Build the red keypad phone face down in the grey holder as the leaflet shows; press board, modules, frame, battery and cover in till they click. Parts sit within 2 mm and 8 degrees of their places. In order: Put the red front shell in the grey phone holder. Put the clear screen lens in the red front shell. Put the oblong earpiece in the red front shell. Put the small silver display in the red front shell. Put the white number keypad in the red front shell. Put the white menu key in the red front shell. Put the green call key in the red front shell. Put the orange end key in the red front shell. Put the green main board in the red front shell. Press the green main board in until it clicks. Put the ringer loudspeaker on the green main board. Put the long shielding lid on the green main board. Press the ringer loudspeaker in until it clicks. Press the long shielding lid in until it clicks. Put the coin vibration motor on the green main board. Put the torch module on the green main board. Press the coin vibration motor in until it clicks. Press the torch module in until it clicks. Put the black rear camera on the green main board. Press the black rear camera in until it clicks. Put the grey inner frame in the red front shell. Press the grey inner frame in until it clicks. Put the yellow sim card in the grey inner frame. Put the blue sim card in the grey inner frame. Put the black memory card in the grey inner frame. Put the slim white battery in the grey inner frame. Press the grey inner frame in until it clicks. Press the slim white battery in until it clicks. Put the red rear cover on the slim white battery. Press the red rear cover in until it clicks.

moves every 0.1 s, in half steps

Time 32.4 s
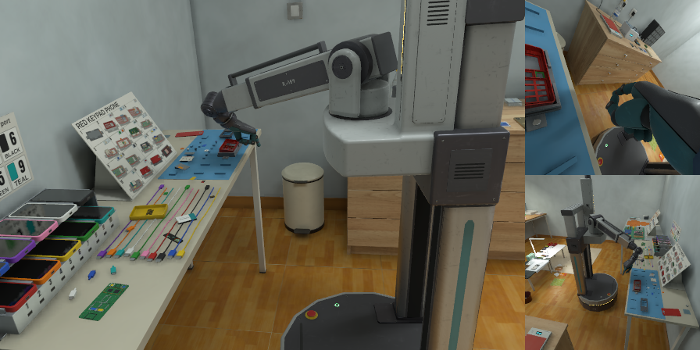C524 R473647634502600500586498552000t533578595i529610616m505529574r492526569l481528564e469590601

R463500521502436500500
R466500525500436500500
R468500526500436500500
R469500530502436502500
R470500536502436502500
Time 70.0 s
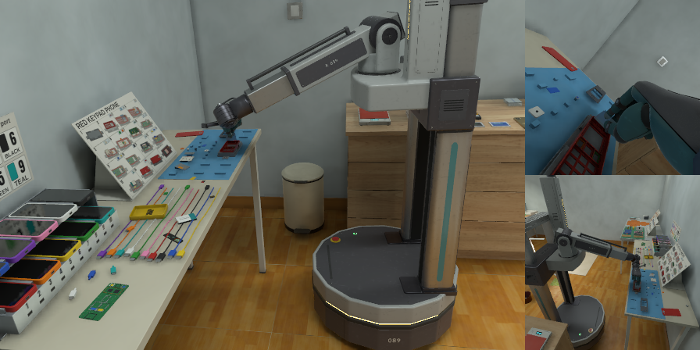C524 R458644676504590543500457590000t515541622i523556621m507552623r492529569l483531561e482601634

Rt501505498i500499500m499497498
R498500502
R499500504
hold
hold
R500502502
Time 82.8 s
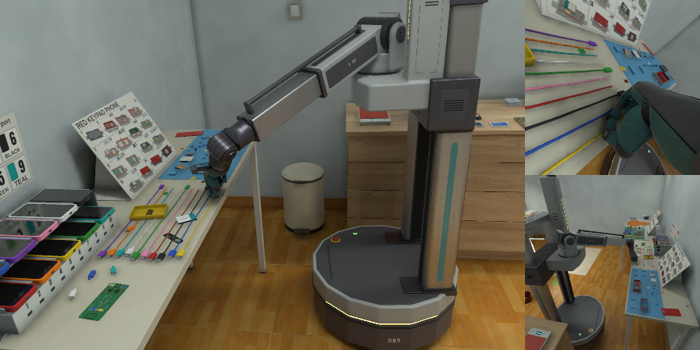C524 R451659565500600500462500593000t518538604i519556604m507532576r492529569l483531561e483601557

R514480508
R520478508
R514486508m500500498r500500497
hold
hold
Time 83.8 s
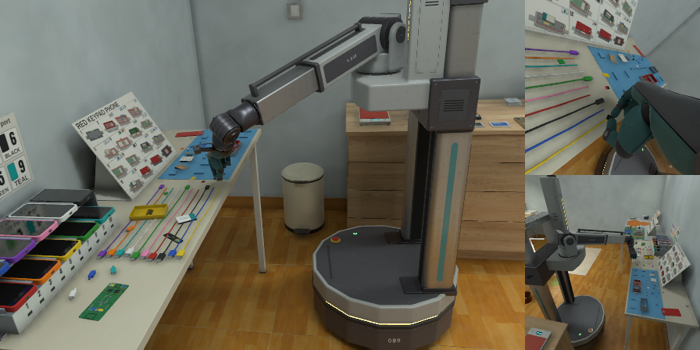C524 R455647574500600500466500594000t518538604i519555604m507532573r492529566l483530559e486591563

R505494603500514498500
R504498605500516498500
R504500605502516500500
R506500605502516500500
R506500607502516500500
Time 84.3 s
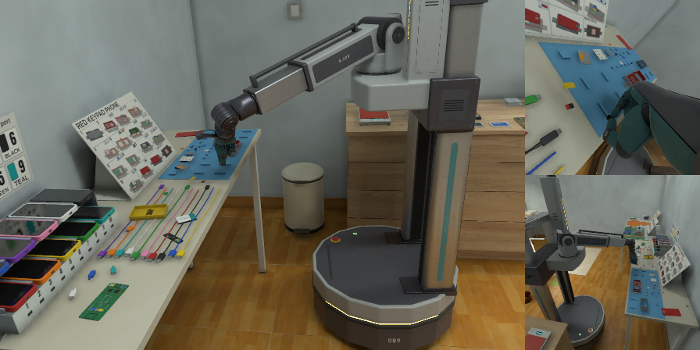C524 R456646603500600499480501598000t518538604i519555604m507532573r492529566l483530559e486589587

R504500607502514500500
R504500605502514500500
R506500605500516500500
R506500605500516500500
R504500605502514500500
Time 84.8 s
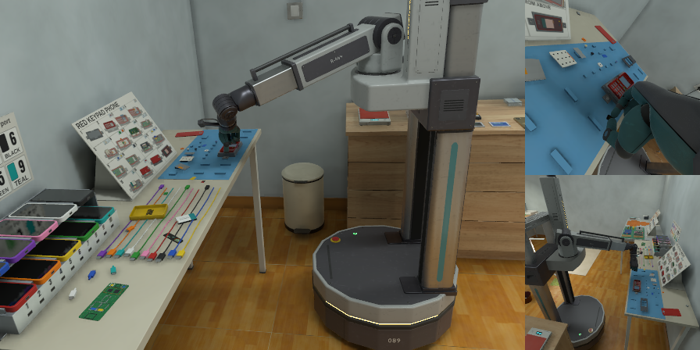C524 R458646632500600499494501600000t518538604i519555604m507532573r492529566l483530559e485589611

R503500603502514500500
R506500605502516500500
R506500607502516500500
R503500603502514500500
R503500603502514500500
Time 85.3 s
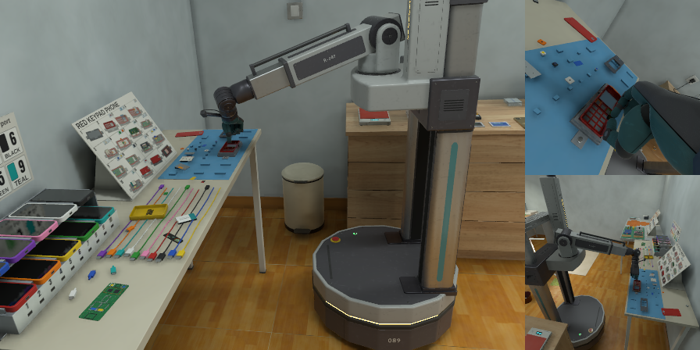C524 R459646660501600499509501600000t518538604i519555604m507532573r492529566l483530559e484589634

R505502603502514500500
R505504601502514500500
R503510591502514502500
R501524557
R500534522500502500500
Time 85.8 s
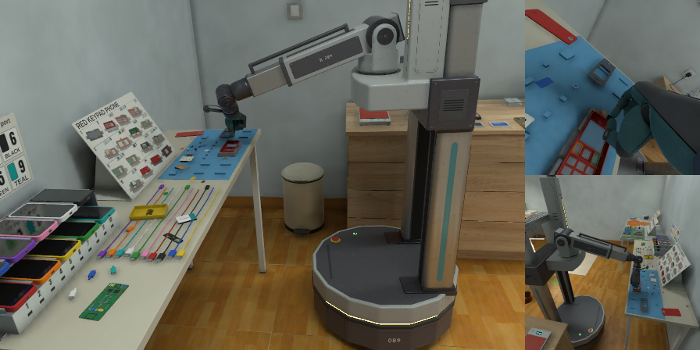C524 R461650682500600500519500598000t518538604i519555604m507532573r492529566l483530559e482591654

R499526504
hold
hold
hold
hold
R498508500
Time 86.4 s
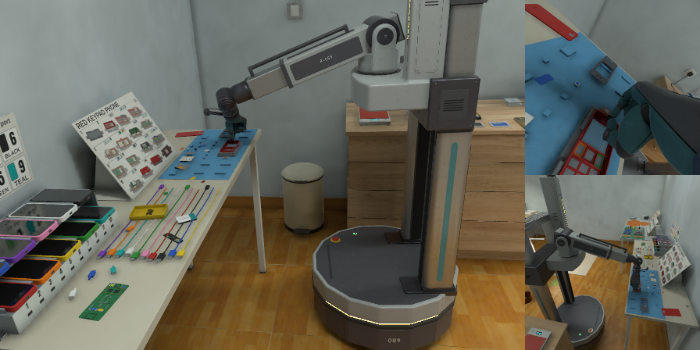C524 R460652682500600500519500598000t518538604i519555604m507532573r492529566l483530559e482594654

R496514501502500500500
R496510501
Rt500503498i500498498
Rt500501499i500499499r500500499
Rt500499500i500501500r500500501
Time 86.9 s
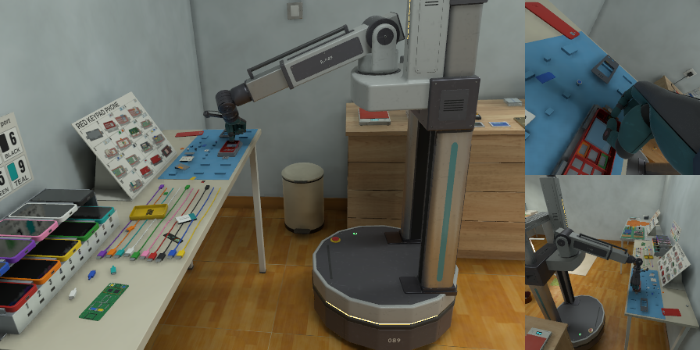C524 R460654682500600501519499598000t518538604i519556603m507532573r492529566l483530559e482596654

Rr499500500
Rt500498500i500501501r500500499
Rt500496500i499505501m500501503r500500503l500500502
Rt500496501i499506501r500501507l500501505
Rt500498500m500502510
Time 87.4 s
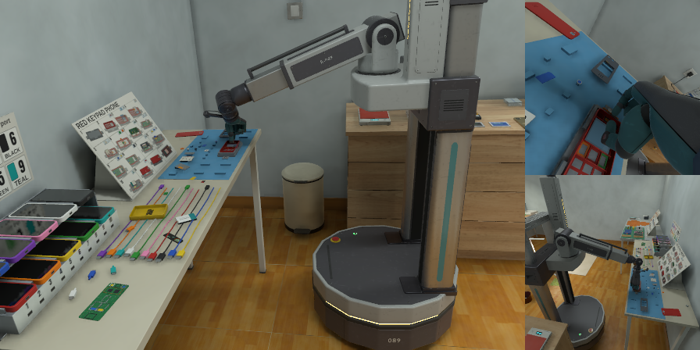C524 R460654682500600501519499598000t517534604i519561604m507533576r492529571l483531562e482596654

Ri500502500r499502506l500502509
Rm500502506r499502505l499501507
Rm500501503r499501503
Rm500501503r500500502
Rm500501503l500501502
R500498500m499501503
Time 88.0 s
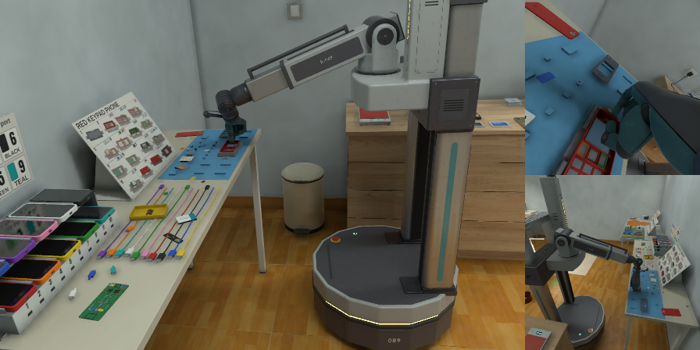C524 R460654682500600501519499598000t518534604i519562604m507536585r491531578l482532570e482596654

R508484499
R513470495
R519472494
R521480494
R513490495
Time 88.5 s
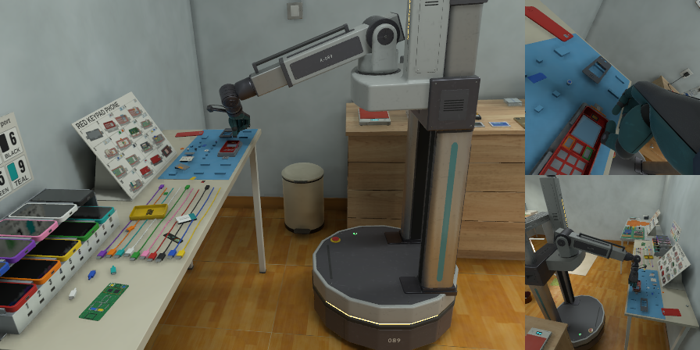C524 R465648680500600501519499598000t518534604i519562604m506536587r492531578l482533570e486591653

hold
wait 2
Rt500498500i499502500
Rt500495500i499505501
Rt500492501i499508501
Rt499490501i498510501
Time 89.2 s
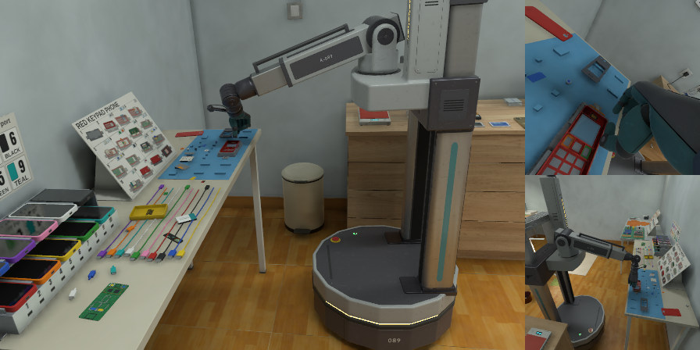C524 R465648680500600501519499598007t518529604i518566605m506536587r492531578l482533570e487590652

Rt499491502i499510500
Rt499494501
hold
B503501500
B512506500
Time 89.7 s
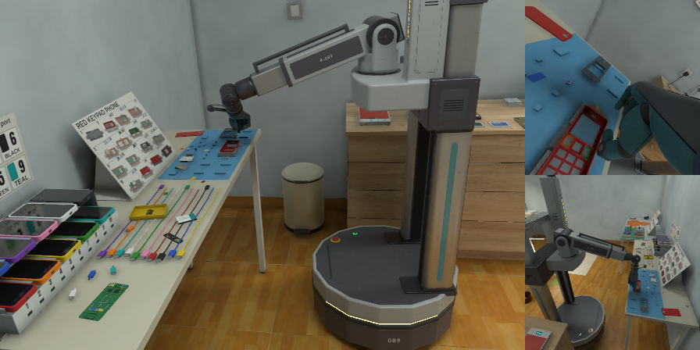C524 R465648680500600501519499598021t517520606i517576605m506536587r492531578l482533570e486590652

R496500501 B523510500
B527512500
B519509500
hold
hold
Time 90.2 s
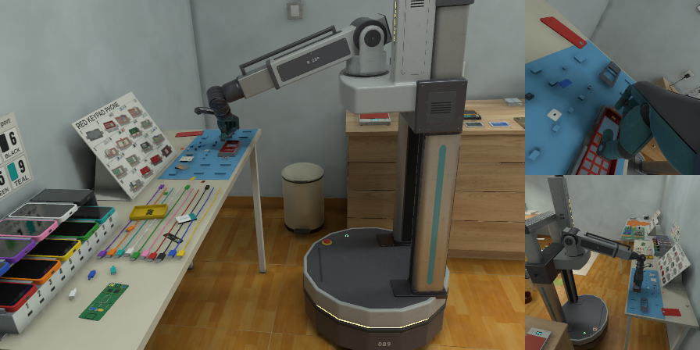C524 R454648676501600501519499598021t517520606i517576605m506536587r492531578l482533570e476590649

hold
hold
hold
hold
hold
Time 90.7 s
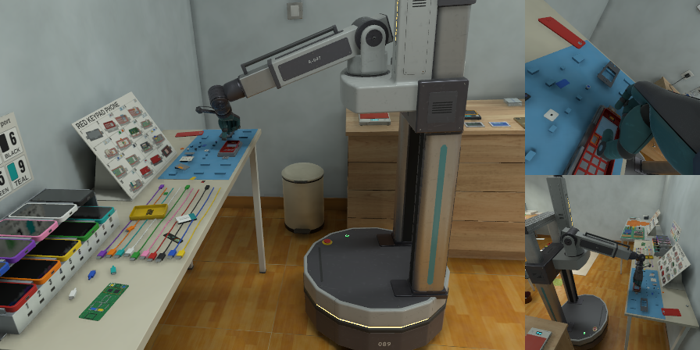C524 R454648676500600501519499598021t517520606i517576605m506536587r492531578l482533570e476590649

R484494483500502500500
R468490459500506500500
R454494440500508500500
R446498429500510500500
R442500421498510500500
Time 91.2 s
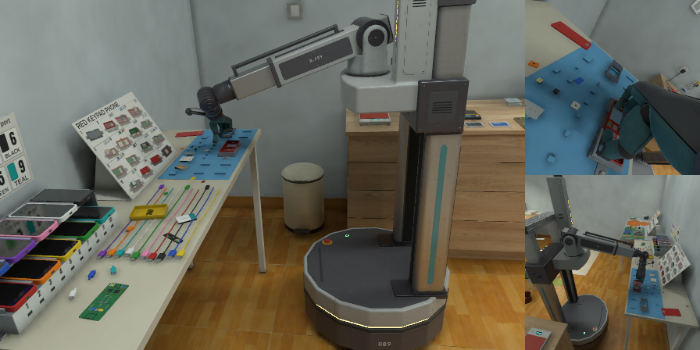C524 R445646664500600501525499597021t517520606i517576605m506536587r492531578l482533570e466590638

R440502422498510500500
R440502422498510500500
R440500422498510500500
R443500423498510500500
R443500423498510500500
